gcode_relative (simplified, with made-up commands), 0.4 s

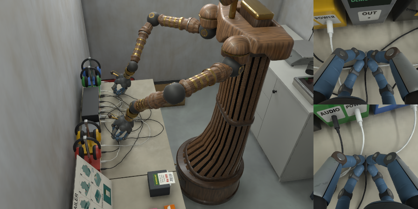R 763 -293 34, 48 -13 -87, -78 -52 -35, 15, tips 0 -17 177, 16 0 176, 1 18 178, -18 -1 178. L 787 207 37, 50 -4 -87, 55 -76 35, 15, tips 0 17 178, 16 0 177, 2 -17 178, -18 2 178. Base. Camera 723 1539 1381, -12 -76 -63, -99 15 1

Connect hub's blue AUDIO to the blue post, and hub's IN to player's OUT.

T1 G91 G1 X5.0 Y-1.3 Z-5.7 A0.1 B0.0 C0.4 S13.7
T2 G91 G1 X6.4 Y-1.6 Z-6.1 A-0.1 B0.1 C-0.3 S13.1
